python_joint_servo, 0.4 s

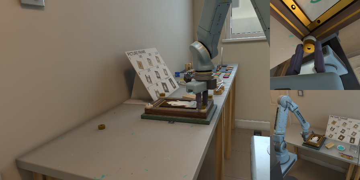R joints -4 16 -35 140 12 32 150, 339 -136 67, 0 0 -100, -43 -90 0, 25. Torso joints 397. Base. Camera 203 691 304, 44 -87 -20, -90 -43 -7
arm.servo_j([-0.074, 0.287, -0.606, 2.443, 0.206, 0.567, 2.618])
arm.gripper.move(0.025)
torso.move(0.397)
base.move(0.000, 0.000, 0.000)

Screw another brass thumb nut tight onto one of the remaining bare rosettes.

arm.servo_j([-0.288, 0.348, -0.863, 2.465, 0.396, 0.597, 2.904])
arm.gripper.move(0.040)
torso.move(0.396)
